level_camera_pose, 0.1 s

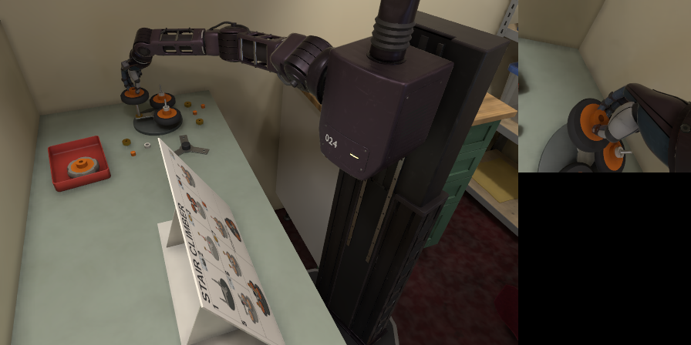R -395 607 1119, 0 100 -1, -76 0 65, 20, tips 13 22 104, 20 56 105, 4 54 105, -8 36 47, -18 35 43. Base. Camera 746, 2 65 76, 100 -2 0
R401652530500600499424500565020t500500500i500500500m500500500r500500500l500500500 B500500500

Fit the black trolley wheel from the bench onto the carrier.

R401655530500600499424500565005t503524491i497485495m500490496r500499501
